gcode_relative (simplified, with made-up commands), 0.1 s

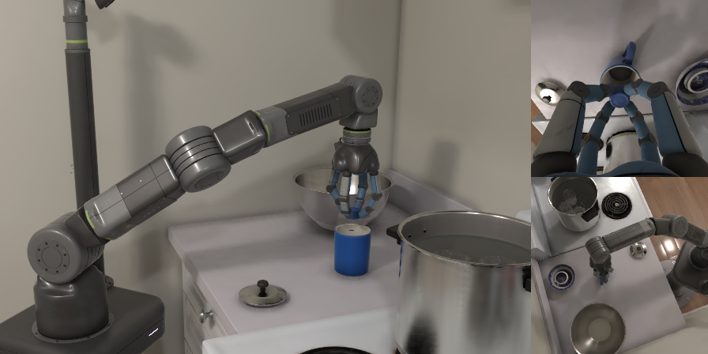R 498 358 142, -1 0 -100, 100 -9 -1, 26, tips 0 -20 146, 21 0 146, 0 21 146, -21 1 146. Camera 902 -965 603, -40 87 -27, 91 42 0

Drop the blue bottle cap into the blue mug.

G91 G1 X0.0 Y0.0 Z0.0 A0.0 B0.0 C0.0 S11.2
